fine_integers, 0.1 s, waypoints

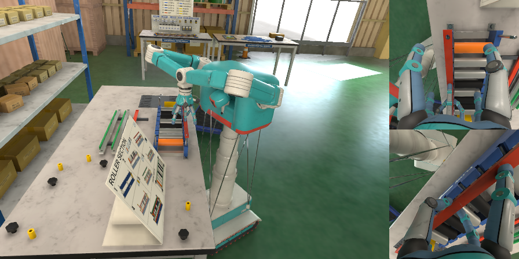R 290 -93 971, 0 0 -100, 87 -50 0, 14, tips 0 -13 122, 91 0 113, 0 14 122, -91 0 113. L 384 46 1032, 0 0 -100, 96 27 0, 126, tips 0 73 123, 73 0 123, 0 -73 123, -73 0 123. Base. Camera 976 961 1586, -51 -70 -49, -83 56 6
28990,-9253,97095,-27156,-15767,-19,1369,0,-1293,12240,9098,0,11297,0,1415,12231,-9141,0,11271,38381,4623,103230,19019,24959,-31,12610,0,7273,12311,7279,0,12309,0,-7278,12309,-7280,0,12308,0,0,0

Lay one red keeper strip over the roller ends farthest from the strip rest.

28729,-9165,96968,-27675,-16070,-698,0,0,896,10776,8451,0,11772,0,-1658,9961,-8523,0,11712,38382,4631,103206,19074,24957,58,12610,0,7273,12311,7279,0,12309,0,-7278,12309,-7280,0,12308,-78,-2,7
